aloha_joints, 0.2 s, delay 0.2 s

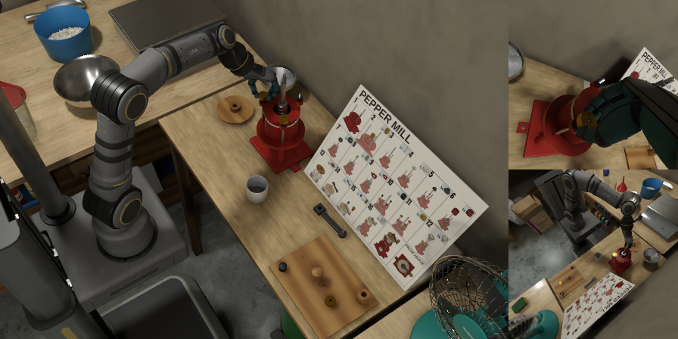R joints -24 14 -2 95 -37 55 75, 525 104 198, 0 0 -100, 82 -57 0, 17, tips 12 24 104, 19 54 106, 4 53 105. Torso joints 571. Base. Camera -2 -683 1183, 31 49 -81, 84 -54 0
[-0.426, 0.251, -0.038, 1.658, -0.654, 0.962, 1.310, 0.22, 0.012, 0.024, 0.104, 0.019, 0.054, 0.106, 0.004, 0.053, 0.105, 0.571, 0.000, 0.000, 0.000]

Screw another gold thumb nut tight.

[-0.427, 0.250, -0.038, 1.658, -0.654, 0.965, 1.312, 0.37, 0.012, 0.017, 0.105, 0.018, 0.062, 0.105, 0.004, 0.061, 0.105, 0.571, 0.000, 0.000, 0.000]
